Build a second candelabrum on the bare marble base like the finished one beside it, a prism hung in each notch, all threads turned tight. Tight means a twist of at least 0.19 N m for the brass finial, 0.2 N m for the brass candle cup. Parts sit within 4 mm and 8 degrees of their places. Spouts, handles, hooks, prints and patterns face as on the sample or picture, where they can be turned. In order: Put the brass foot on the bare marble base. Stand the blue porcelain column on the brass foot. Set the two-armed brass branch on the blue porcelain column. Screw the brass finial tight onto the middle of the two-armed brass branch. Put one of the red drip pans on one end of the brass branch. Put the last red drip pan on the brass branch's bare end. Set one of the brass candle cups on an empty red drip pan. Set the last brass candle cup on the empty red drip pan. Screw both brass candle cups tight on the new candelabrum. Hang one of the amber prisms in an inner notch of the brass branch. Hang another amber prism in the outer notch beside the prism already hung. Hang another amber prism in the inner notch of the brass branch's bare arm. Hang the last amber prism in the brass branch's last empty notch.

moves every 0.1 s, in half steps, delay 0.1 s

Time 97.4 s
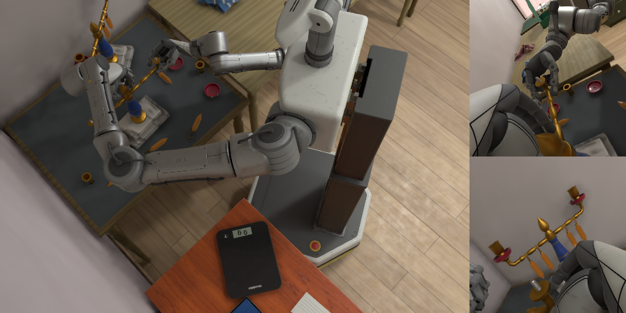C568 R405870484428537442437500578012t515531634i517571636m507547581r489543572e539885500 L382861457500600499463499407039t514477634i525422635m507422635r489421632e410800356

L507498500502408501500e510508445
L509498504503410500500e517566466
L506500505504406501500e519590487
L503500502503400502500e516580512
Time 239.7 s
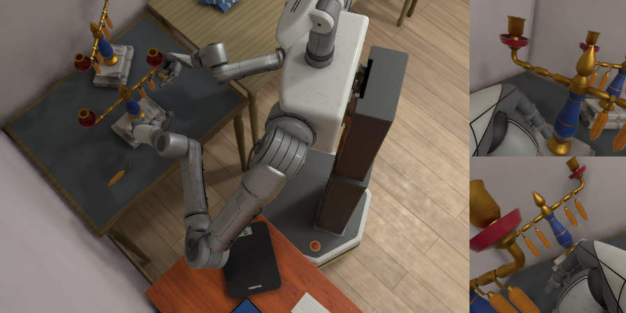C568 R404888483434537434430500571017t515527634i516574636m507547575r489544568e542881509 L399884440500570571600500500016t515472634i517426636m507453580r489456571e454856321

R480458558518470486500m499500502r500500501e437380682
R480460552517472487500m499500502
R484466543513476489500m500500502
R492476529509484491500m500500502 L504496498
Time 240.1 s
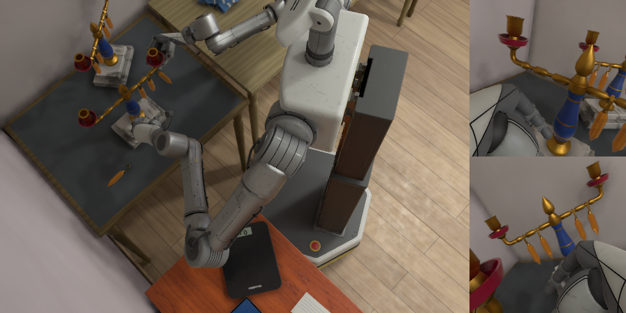C568 R401881495451549428417499555017t515528634i516574636m506547578r489544571e531860543 L399884441500571571600500500016t515472634i517426636m507453580r489456571e454856321

R498486513
R500494503503498500500m500500501
hold
hold
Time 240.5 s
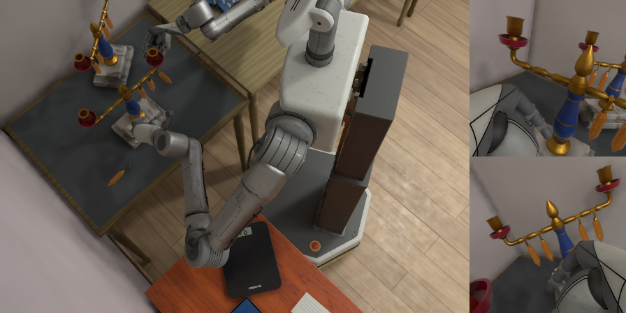C568 R400878499458554427413500549017t515528634i516574636m507547580r489544571e527849552 L399884441500571571600500500016t515472634i517426636m507453580r489456571e454856321

hold
hold
R501498498
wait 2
R502506497510492500500
R504512498520484502500
R504516501526480504500
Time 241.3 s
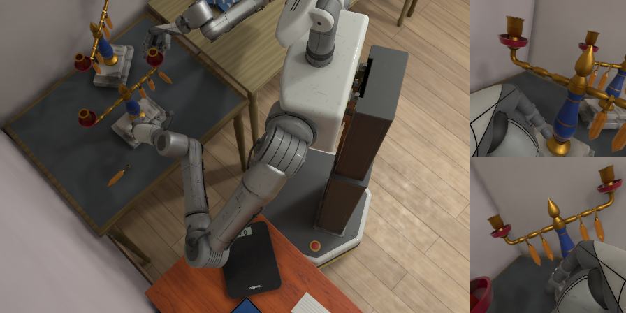C568 R400879498461557428411497546017t515528634i516574636m507547580r489544571e525846554 L399884441500571571600500500016t515472634i517426636m507453580r489456571e454856321

R506518499529476504500
R507518497531476505500
R507518497531476505500
R507518497532476504500
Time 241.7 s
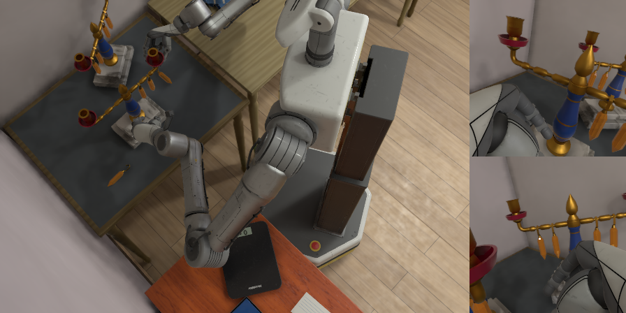C568 R401884499470571436405486528017t515528634i516574636m507547580r489544571e520838558 L399884441500571571600500500016t515472634i517426636m507453580r489456571e454856321

R506516499532476504500
R506518499531476505500
R507518497529476504500
R508518496530476502500
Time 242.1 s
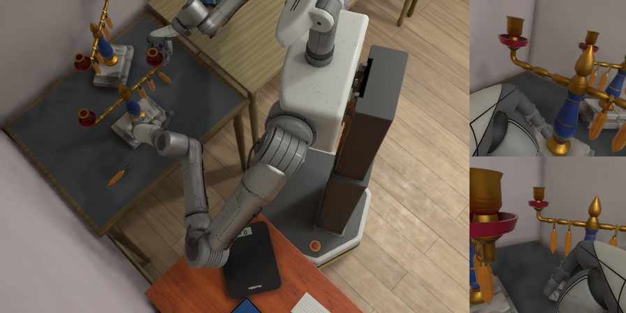C568 R402888499477582448403479509017t515528634i516574636m507547580r489544571e516832560 L399884441500571571600500500016t515472634i517426636m507453580r489456571e454856321

R506518495532476504500
R505520496531476505500
R508520496529476504500
R508518496529476504500
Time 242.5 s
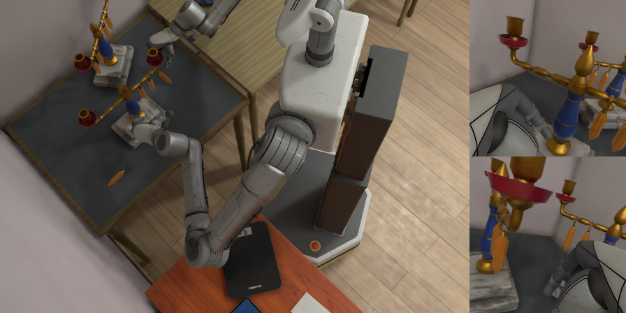C568 R404894499482592465404476486017t515528634i516574636m507547580r489544571e510826562 L399884441500571571600500500016t515472634i517426636m507453580r489456571e454856321

R508518496531478505500
R508520496532478504500
R508522496530476502500
R507520497530476502500
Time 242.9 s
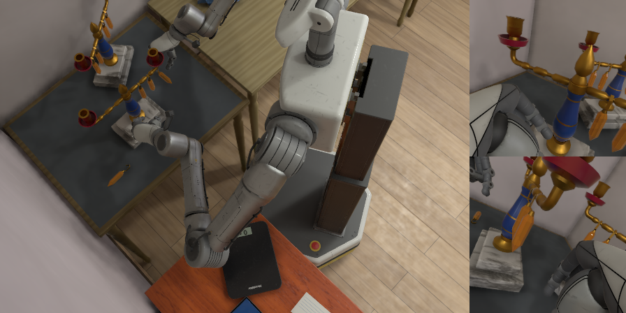C568 R405898499483597484409478465017t515528634i516574636m507547580r489544571e504821561 L399884441500571571600500500016t515472634i517426636m507453580r489456571e454856321

R508520496529476504500e463474490
R509520494531476505500
R509522494531476505500
R508522496529478504500
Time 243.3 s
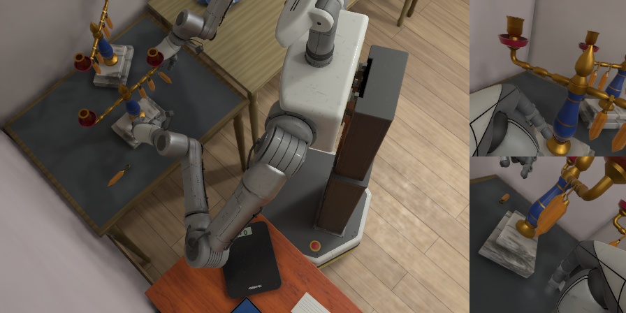C568 R406904500481598503418486445017t515528634i516574636m507547580r489544571e497816559 L399884441500571571600500500016t515472634i517426636m507453580r489456571e454856321

R510520497528478503500
R507516497525480503500
R507514497520486502500
R504506498512492501500
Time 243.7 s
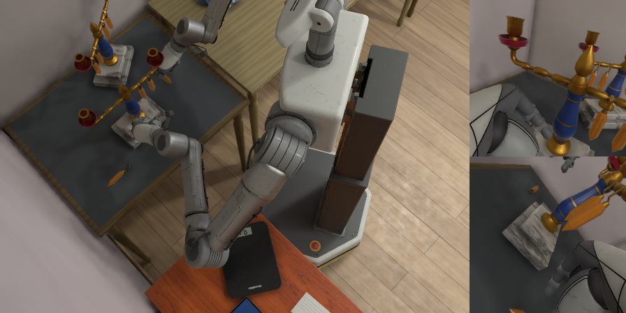C568 R407909500476595521429498429017t515528634i516574636m507547580r489544571e491814556 L399884441500571571600500500016t515472634i517426636m507453580r489456571e454856321

hold
R503498500
hold
R502502501t500501500i500498500
R498516503t500502500i500497499
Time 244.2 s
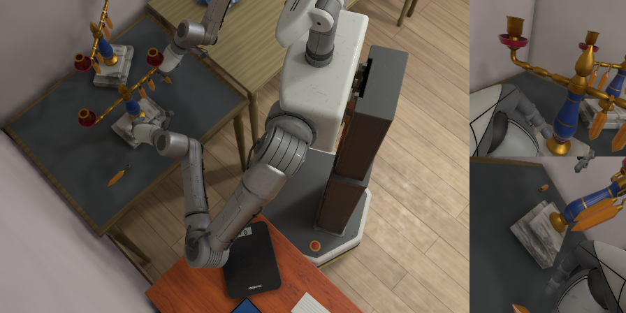C568 R408909500475594524431500428017t515528634i516574636m507547580r489544571e490813556 L399884441500571571600500500016t515472634i517426636m507453580r489456571e454856321

R495530506t501507499i501492498m500500498r500500499
R494538508t500499500i500499500m500500501r500500501
R493538510t500503499i500496499m500500499r500500499
R494536508t499497501i499504501m500500501r500500501
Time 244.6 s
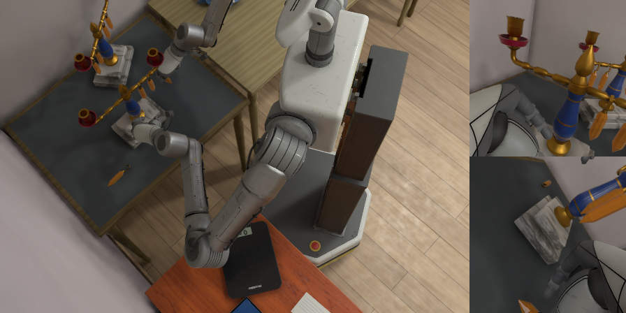C568 R406915501475594524431500428010t515532633i517569634m507547579r489544571e491818555 L399884441500571571600500500016t515472634i517426636m507453580r489456571e454856321

R495530506t500499501i500501501
R498520506t500502501i500499501
R500508503t501505500i500496500
R501502498t501505500i500495500
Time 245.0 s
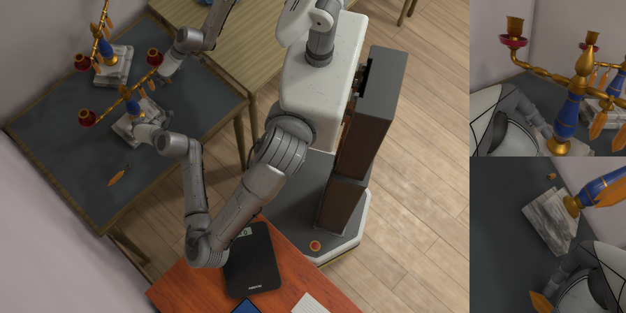C568 R405922503475594524431500428013t515530634i517570636m507547580r489544571e491824552 L399884441500571571600500500016t515472634i517426636m507453580r489456571e454856321

Rt501505500i501494500
Rt501504500i501494500
R503502502t501504500i501493499
Rt500503499
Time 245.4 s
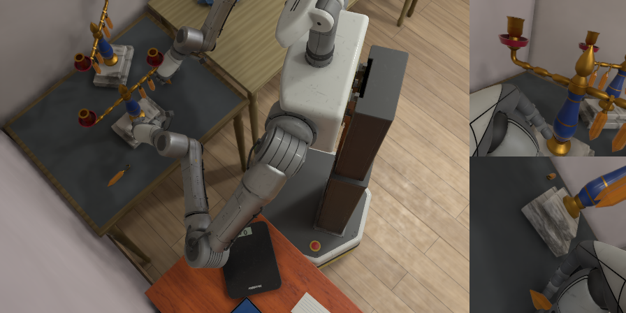C568 R405922502475594524431500428005t516536635i517567636m507547580r489544571e491824552 L399884440500571571600500500016t515472634i517426636m507453580r489456571e454856321

R503502502t501509497i502489496m500500498r500500497
Rt501514495i503484494m500500496
Rt501514495r500500497
Rt501514496i502484495m500500497r500500497
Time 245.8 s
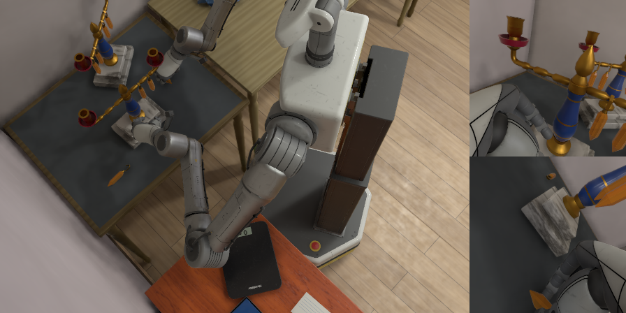C568 R405922503475594524431500428004t516537634i517565636m507547578r489544569e492824552 L399884441500571571600500500016t515472634i517426636m507453580r489456571e454856321

Rt501514496m500500497r500500497
Rt501514496m500500497r500500497
R503496502t501514496m500500497r500501497
R502470501t501514496m500500497r500501497
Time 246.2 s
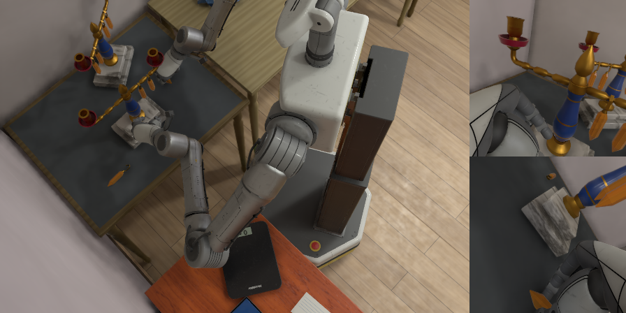C568 R405922503475594524431500428004t516537634i517565636m507547574r489544566e492824552 L399884441500571571600500500016t515472634i517426636m507453580r489456571e454856321

R500440500498502499500t501512496i502487496m500500497r500501497
R497420500498506499500t501511497i502489497m500500497r500501497
R492414504498510499500t501510497i502491497m500500497e476418512 L504496498499498502500
R484404505497514498500t501511496i502489496m500501498r500501499e476412510 L503486502496498512500
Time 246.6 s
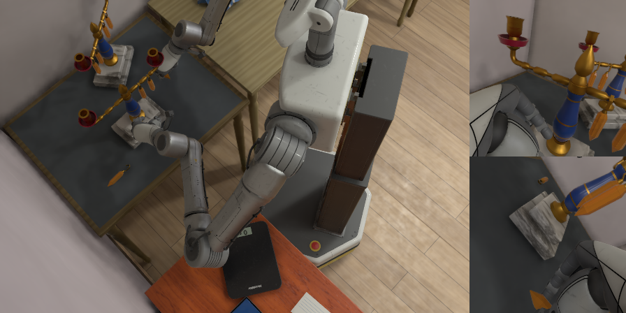C568 R404912503476594523429499429004t516536634i517565636m507547570r489545562e491815556 L399884441500571571600500500016t515472634i517426636m507453580r489456571e454856321

R477398508497518498500t501513496i502487496m500501498e479416505 L503474507492498524500
R476394510497522498500t501514495i502486495e483414503 L503466510489496532500
R476392510495522496500t501515496i502485495e481410499 L505464511487496535500e497514525
R477394508495522496500t502515496e482410494 L505464511487496535500e492514524
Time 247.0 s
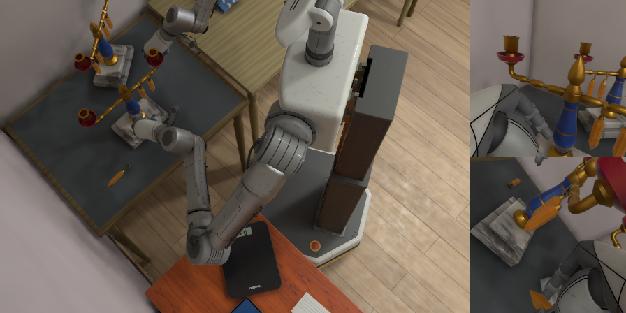C568 R400890505480595524421499439004t516536634i517565636m507548568r489546561e487797558 L399880442488573567599515501016t515472634i517426636m507453580r489456571e455858324

R476394510497522498500t502515496e487410491 L503462510487496535500e494512525
R475394504497522498500t502515495e488414486 L503462510487496538500e497512528
R476394500495524496500t501514495e487418481 L505464511487494538500e496510526
R475398487495530496500t502513496i502487496e480424473 L505464511489496536500
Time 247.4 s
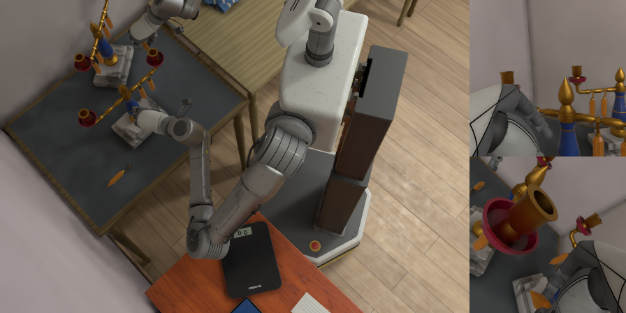C568 R395868507486596523412498453004t516536634i517565636m507548567r489546561e485778556 L398872444466573559591541501016t515472634i517426636m507453580r489456571e454861329

R474404474494534498500t501511497i501488496e473434466 L503464510489496536500
R475418460494534498500t502513496i502487496 L503466510486496537500
R476432448494536495500t502512496i502488496 L503466510487496535500
R480448439494536495500t501513496i502487496 L502466511487496535500
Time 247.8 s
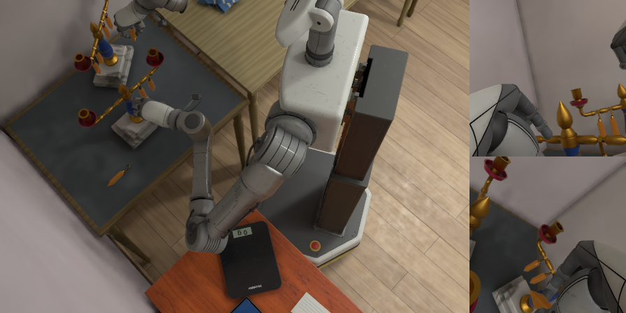C568 R389848502493598520403498475004t516536634i517565636m507548567r489546561e481763550 L398864446444567550576565499016t515472634i517426636m507453580r489456571e453862334

R482458433494536498500t502515496i502485495 L502466511487496538500
R484468427494536498500t502515496e447482434 L502466511489496536500
R486476423494536495500t502515495e444484427 L503468510487496535500e478490516
R487478419492536497500t502514495e446490424 L501468508487496535500e475486514
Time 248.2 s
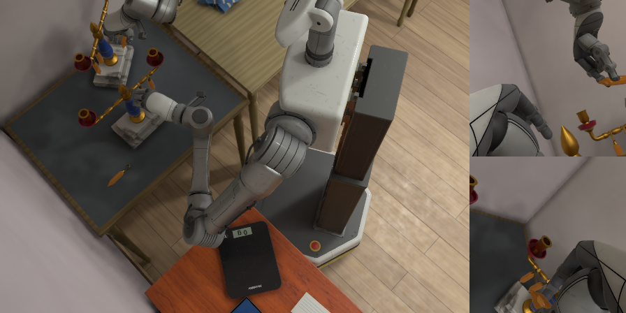C568 R385839486502599515400501506004t516537634i517565636m507548567r489546561e468757535 L397855448425552541554584493016t515472634i517426636m507453580r489456571e450862339

R487482419492538497500e449494421 L500466510489496536500
R487484419494536498500e451498418 L502466511487496538500
R489484420494536498500e453500414 L502466511486496537500
R489484420492536497500e459502416 L500468510487498535500
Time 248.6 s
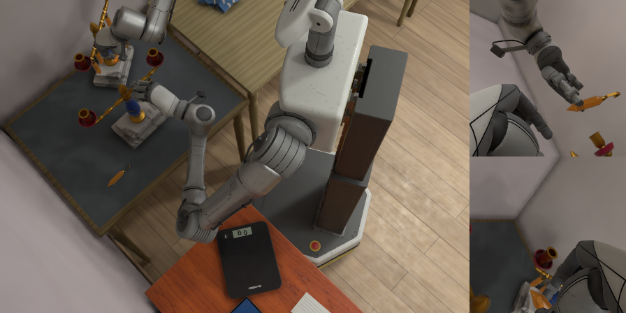C568 R382835468508599508406505533004t516537634i517565636m507548567r489546561e458755518 L397848450412533533529594485016t515472634i517426636m507453580r489456571e445859342

R489484423492534497500e464504417 L500468510487498535500
R493486435495528496500 L500468510487496535500
R495490452497522498500 L500470510488496533500
R499494474497512500500 L500474510489498529500
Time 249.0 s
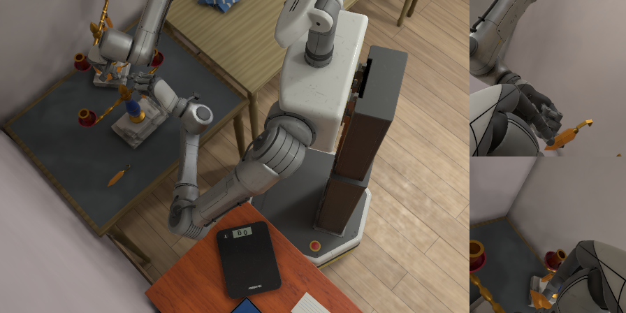C568 R379833452512599501416509554004t516537634i517565636m507548567r489546561e453756503 L396840451405511528505597476016t515472634i517426636m507453580r489456571e440855344

Rt501512497i502487496 L501478508491498523500
Rt501511497i502489496 L503486507495498514500
Rt501506498i501493498 L503494502499500504500
Rt501507498m500500502r500500501
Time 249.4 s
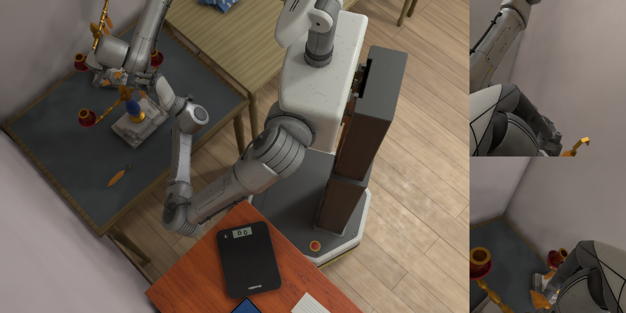C568 R379832450511599500418510557004t516536634i517565636m507548567r489546561e452756502 L395836453404500527492595471016t515472634i517426636m507453580r489456571e438853345

Rt501507498
Rm500500502
hold
R504496505
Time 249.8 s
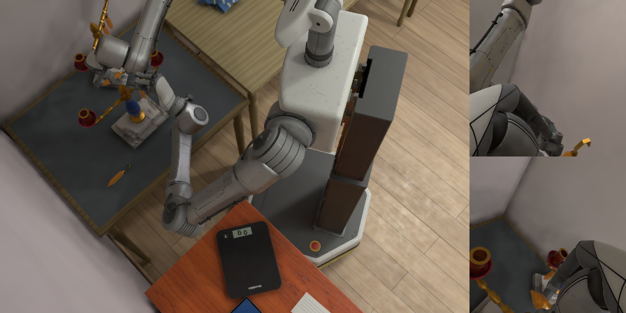C568 R379832450511599500418509557005t516536634i517565636m507548569r489546561e452756502 L395836452404500527492595471016t515472634i517426636m507453580r489456571e438853345

hold
hold
hold
R503498502 L483498507497500500500t500499500i499502499
